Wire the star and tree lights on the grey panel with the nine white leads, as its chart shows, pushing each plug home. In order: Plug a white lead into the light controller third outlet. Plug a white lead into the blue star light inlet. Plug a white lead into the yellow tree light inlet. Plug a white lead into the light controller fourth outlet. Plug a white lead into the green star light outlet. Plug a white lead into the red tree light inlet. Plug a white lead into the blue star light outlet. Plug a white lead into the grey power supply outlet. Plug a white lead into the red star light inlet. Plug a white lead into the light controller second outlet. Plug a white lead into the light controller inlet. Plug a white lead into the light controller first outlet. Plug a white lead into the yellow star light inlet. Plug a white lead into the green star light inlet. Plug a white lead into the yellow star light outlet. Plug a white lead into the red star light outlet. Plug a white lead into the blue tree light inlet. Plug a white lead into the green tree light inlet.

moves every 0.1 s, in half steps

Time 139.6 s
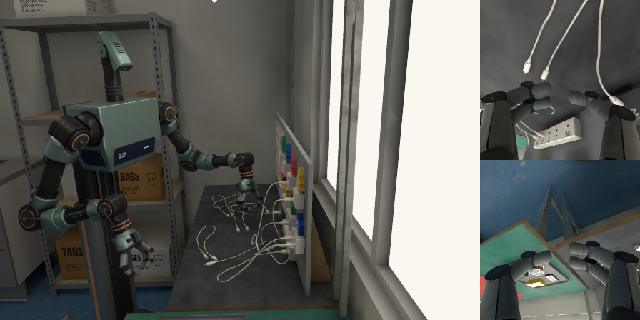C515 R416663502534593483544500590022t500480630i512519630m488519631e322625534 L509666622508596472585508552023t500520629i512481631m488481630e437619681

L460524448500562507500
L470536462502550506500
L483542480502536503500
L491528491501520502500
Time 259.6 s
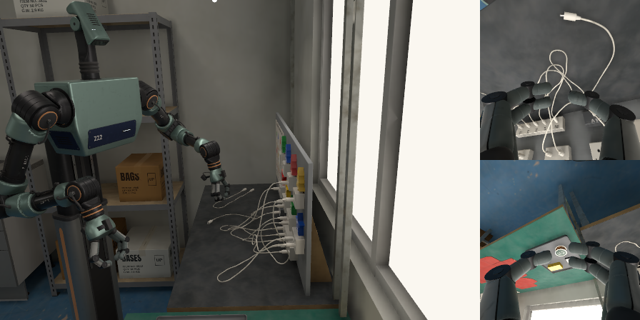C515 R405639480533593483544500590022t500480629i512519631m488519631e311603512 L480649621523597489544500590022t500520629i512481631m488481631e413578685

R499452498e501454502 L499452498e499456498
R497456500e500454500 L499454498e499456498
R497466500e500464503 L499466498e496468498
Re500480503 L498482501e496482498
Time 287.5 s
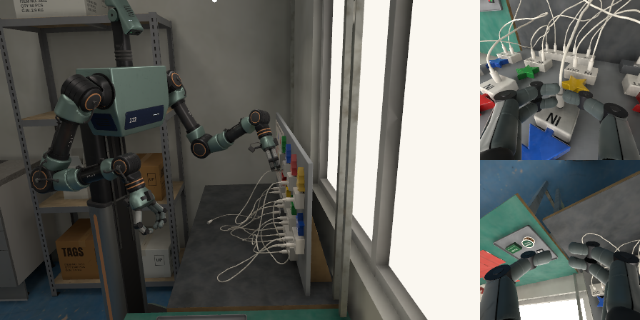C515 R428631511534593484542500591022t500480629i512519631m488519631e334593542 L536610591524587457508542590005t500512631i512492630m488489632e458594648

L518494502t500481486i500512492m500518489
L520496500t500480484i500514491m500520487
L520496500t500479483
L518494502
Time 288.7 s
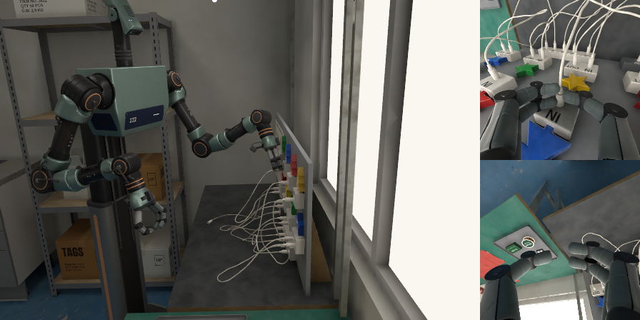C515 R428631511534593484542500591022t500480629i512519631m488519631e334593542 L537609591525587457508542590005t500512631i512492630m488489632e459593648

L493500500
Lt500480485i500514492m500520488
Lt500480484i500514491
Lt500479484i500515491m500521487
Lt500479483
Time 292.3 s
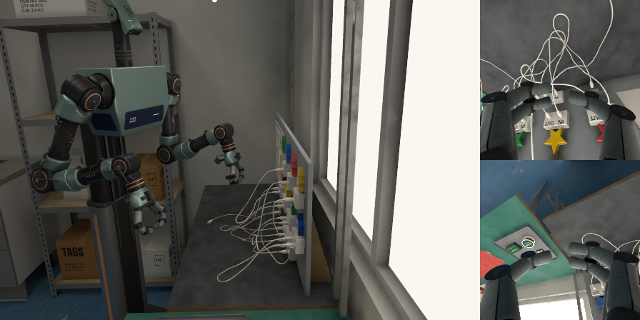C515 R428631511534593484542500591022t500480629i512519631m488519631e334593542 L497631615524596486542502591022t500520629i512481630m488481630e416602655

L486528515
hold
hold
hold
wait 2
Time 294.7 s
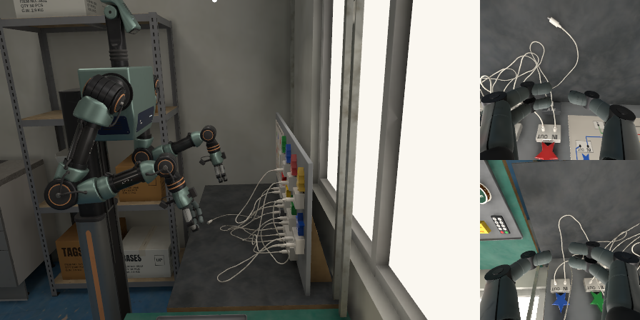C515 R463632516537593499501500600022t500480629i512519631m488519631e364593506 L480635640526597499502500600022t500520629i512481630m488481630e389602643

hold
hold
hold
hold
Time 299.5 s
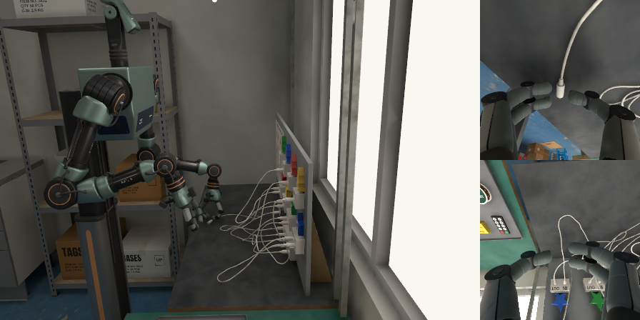C515 R462631516537593499502500600022t500480629i512519631m488519631e363593506 L461681636487597477587500451022t500520629i512481630m488481630e392602650

L498530501
L499518498
L499508498
Li500500501
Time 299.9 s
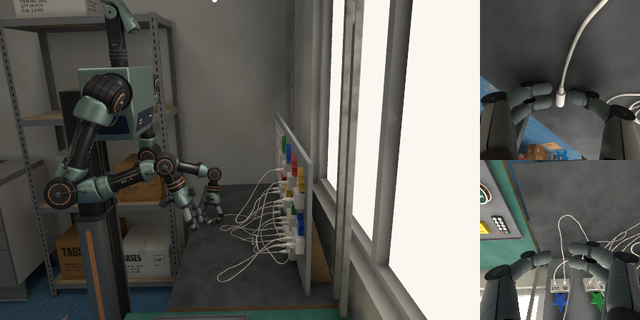C515 R462631516537593499502500600022t500480629i512519631m488519631e363593506 L461686636487597478587500451022t500520629i512482629m488481630e394602649

hold
Lt500496500i500502502m500504500
Lt500495500i500503501m500505500
hold
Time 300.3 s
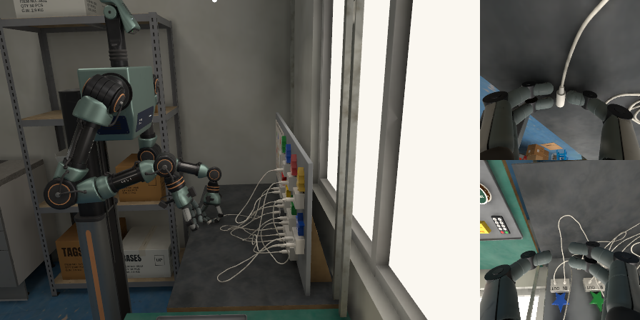C515 R462631516537593499502500600022t500480629i512519631m488519631e363593506 L461686636487597478587500451016t500516629i512484629m488484630e394602649

Lt500497500i500504501m500505500
Lt500497500m500505500
Lt500497500i500503501m500505500
Lt500497500i500503502m500505500
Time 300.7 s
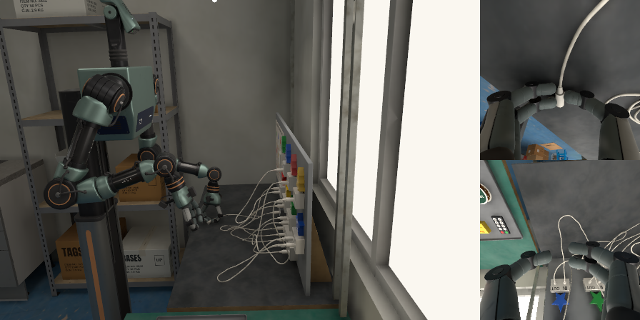C515 R462631516537593499502500600022t500480629i512519631m488519631e363593506 L461686636487597478587500451009t500514630i512487629m488489631e394602649

Lt500502500i500503502m500499500
Li500503502
Li500504501
Li500504501
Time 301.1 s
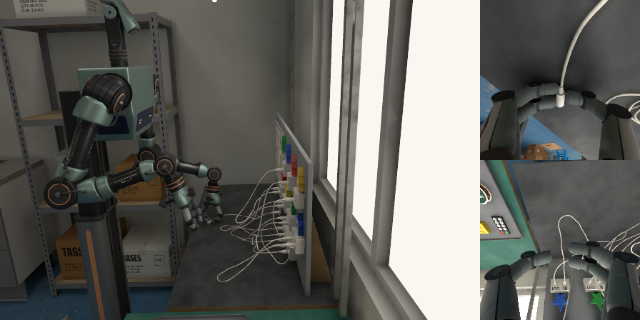C515 R462631516537593499502500600022t500480629i512519631m488519631e363593506 L461686636487597478587500451010t500516630i512491630m488488631e394602649

Li500504501
Li500504501
Lt500498500i500499501m500501500
Lt500491495i500504498m500506497
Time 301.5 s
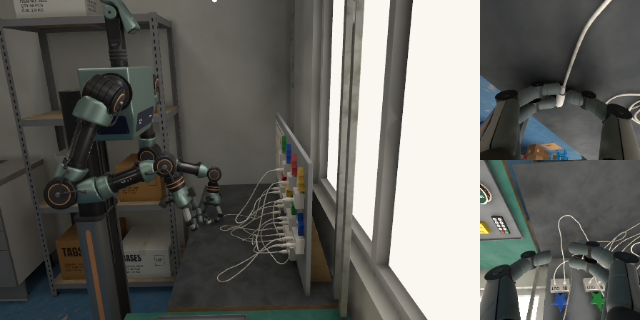C515 R462631516537593499502500600022t500480629i512519631m488519631e363593506 L461686636488597478587500451008t500515630i512493629m488488631e394602649

Lt500484490i500509494m500512493
L498500501t500480486i500514491m500516490
L498494501m500516490
L498484501t500481487m500517490
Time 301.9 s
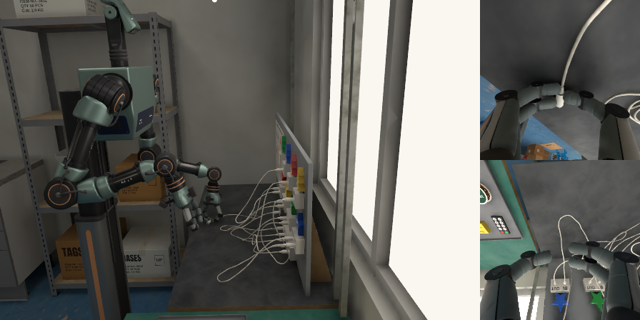C515 R462631516537593499502500600022t500480629i512519631m488519631e363593506 L461686636487597478587500451005t500513629i512493629m488488630e393602649

L500472500t500484489i500513493m500515492
L500462500t500486491i500511494m500513493
L497460500501500502500
L497462500
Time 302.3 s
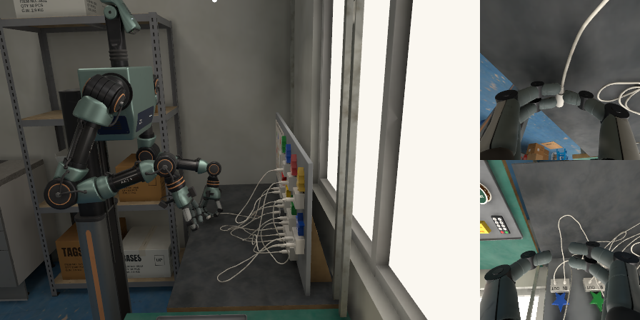C515 R462631516537593499502500600022t500480629i512519631m488519631e363593506 L461678636487597478587500451005t500512629i512493630m488489631e392602650

L497476500
hold
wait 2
L500498500
L501494502500504500500
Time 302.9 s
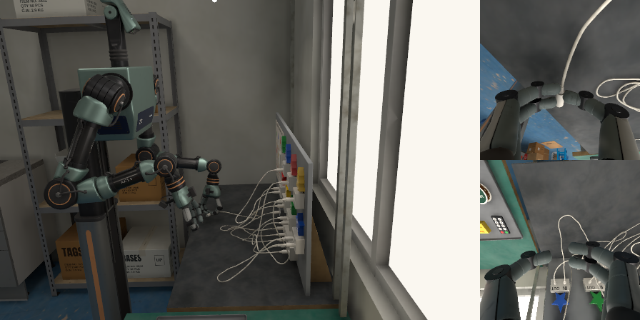C515 R462631516537593499502500600022t500480629i512519631m488519631e363593506 L461676636487597478587501451005t500512629i512493630m488489631e391602650

L509472506503520500500
L518450514506538501500
L531438522512556499500t500484490i500512493m500514492
L539438531516566498500
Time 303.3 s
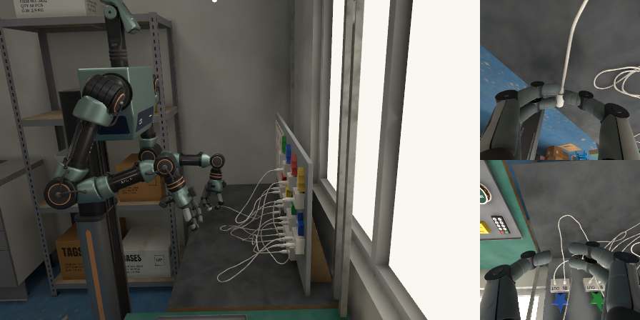C515 R462631516537593499502500600022t500480629i512519631m488519631e363593506 L464668639483597486573503431005t500512629i512493630m488489631e396602649

L543446533518570497500t500483488i500514492m500516491
L545452534516572498500
L541458532513574501500
L538460532513574501500t500485490i500512493m500514492
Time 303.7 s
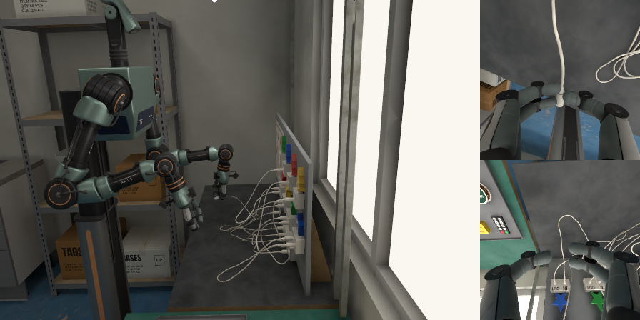C515 R462631516537593499502500600022t500480629i512519631m488519631e363593506 L474658647482598506530511405005t500512630i512493630m488489631e405602645

L534462530512572499500
L534462530512574499500
L533464528512574499500
L531464527512572499500
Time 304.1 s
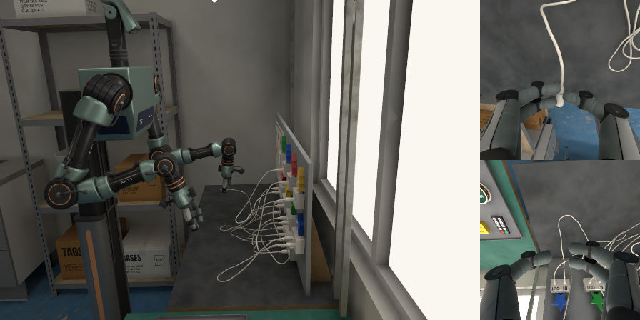C515 R462631516537593499502500600022t500480629i512519631m488519631e363593506 L481651653489597521480519404005t500512630i512493630m488489631e408602642

L532464524512574499500
L531464519513572498500
L533462515512574496500
L533462511512572496500
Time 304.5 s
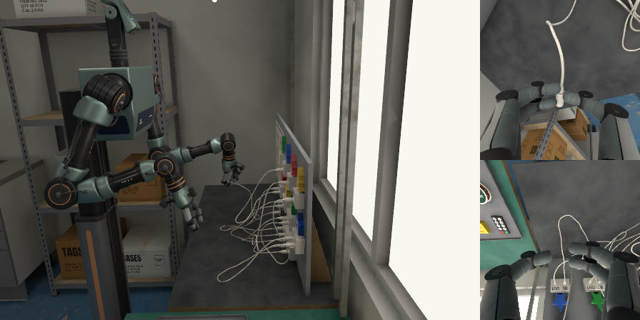C515 R462631516537593499502500600022t500480629i512519631m488519631e363593506 L488644657502595531441526424005t500512630i512493630m488489631e408602640

L532462504514572495500
L530464498513570493500
L532462489511572492500
L532462487509572491500
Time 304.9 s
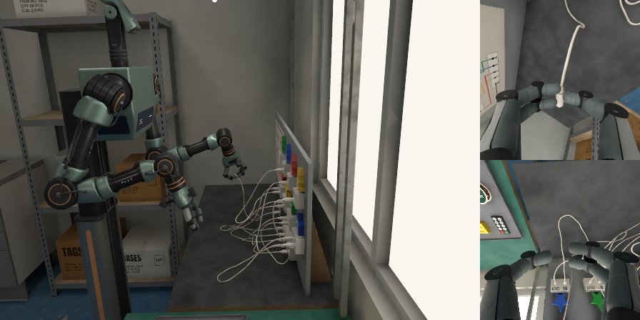C515 R462631516537593499502500600022t500480629i512519631m488519631e363593506 L495637657522592533413534464005t500512630i512493630m488489631e405602639

L530464481506572491500
L528466477503572488500t500484489i500513493m500515492
L527466473501572487500m500514492
L529466472499574488500t500483488i500514492m500516491
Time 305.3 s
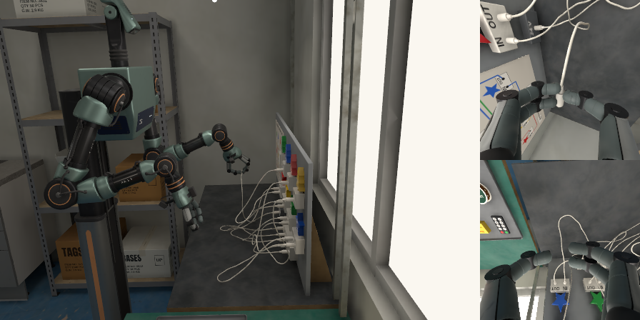C515 R462631516537593499502500600022t500480629i512519631m488519631e363593506 L503629652545588517411542518005t500512630i512493631m488489632e402602644

L529466472496572491500t500481486i500515490m500517489
L531464471493572490500t500479484i500517489m500519488
L534464468491574491500
L537462466491576491500
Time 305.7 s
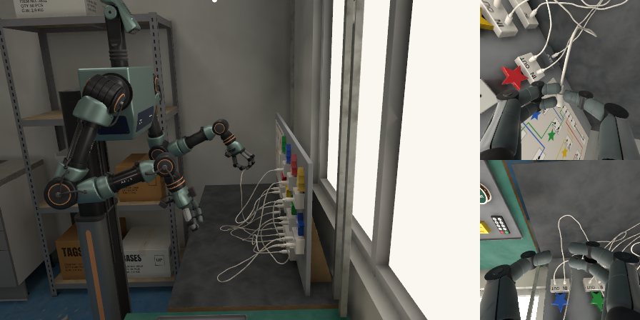C515 R462631516537593499502500600022t500480629i512519631m488519631e363593506 L509623646552585492430547553004t500512630i512493631m488489632e406600659

L539460465490574493500
L542458462491572494500
L548456458489572495500
L554458459490570497500t500480485i500516490m500518489
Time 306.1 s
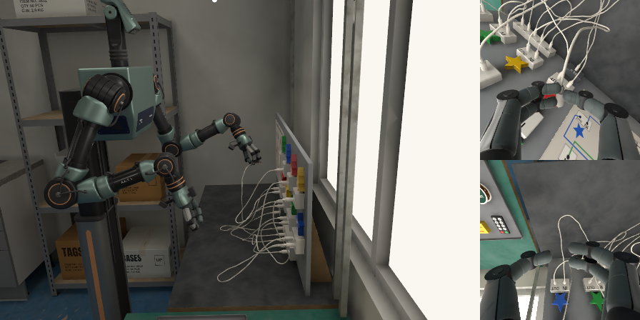C515 R462631516537593499502500600022t500480629i512519631m488519631e363593506 L518614636541581459472555579004t500512630i512494631m488489631e421595666

L554468466490560497500t500482487i500514491m500516490
L551478475493544497500t500483488i500513492m500515491
L529488486497524500500t500484489m500514492
hold
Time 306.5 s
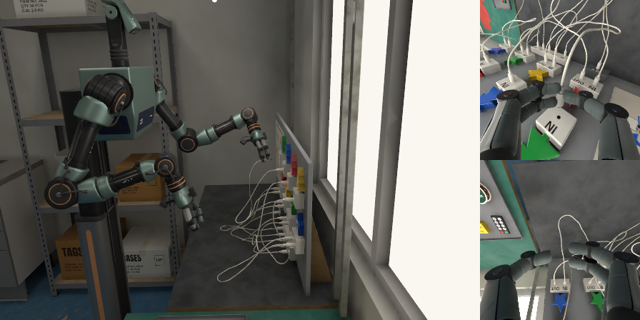C515 R463632516537593499502500600022t500480629i512519631m488519631e363593506 L528609630526578443499559581004t500513630i512494631m488489632e438589662

L496498501500502500500
hold
hold
hold
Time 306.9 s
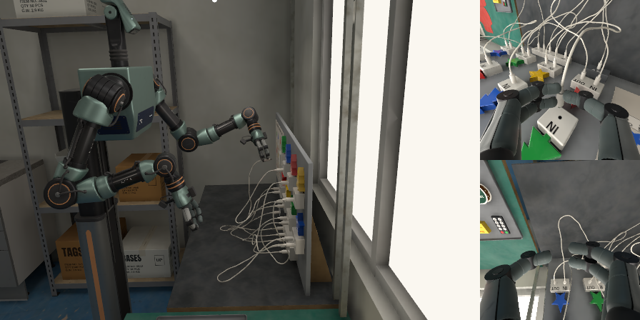C515 R462631516537593499502500600022t500480629i512519631m488519631e363593506 L528609630525578443500559581004t500513630i512494631m488489632e438589662

hold
hold
hold
L511498505500502500500
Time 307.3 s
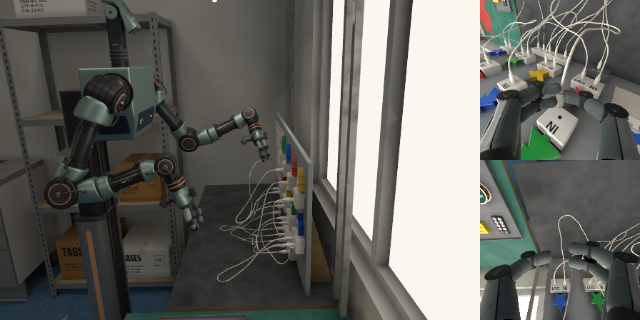C515 R462631516537593499502500600022t500480629i512519631m488519631e363593506 L528609630525578443500559581004t500513630i512494631m488489632e438589662

L525498507500504503500
L531496505
L527498500
L520498500
